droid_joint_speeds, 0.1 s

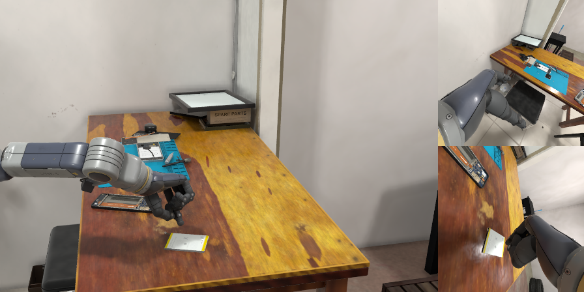R joints 71 53 5 44 39 -69 -98, 384 -771 57, 19 -45 -87, 98 17 12, 0, tips 21 44 81, 18 47 124, 6 43 74, -10 40 67, -22 39 60. L joints 22 36 -36 130 35 -100 68, 420 29 247, 5 -69 -72, -99 -12 5, 96, tips 15 12 123, 21 -106 124, 4 -106 125, -13 -107 122, -28 -104 102. Torso joints 513. Camera -388 -1362 583, 79 51 -35, 54 -84 1

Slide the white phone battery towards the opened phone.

[0.00, 0.12, -0.07, -0.17, -0.06, -0.04, -0.12, 1.00, 0.000, 0.000, 0.000, 0.000, 0.000, 0.000, 0.000, 0.000, 0.000, 0.000, 0.000, 0.000, 0.000, 0.000, 0.000, 0.00, 0.00, 0.00, 0.00, 0.00, 0.00, 0.00, 0.00, 0.000, 0.000, 0.000, 0.000, 0.000, 0.000, 0.000, 0.000, 0.000, 0.000, 0.000, 0.000, 0.000, 0.000, 0.000, 0.000]
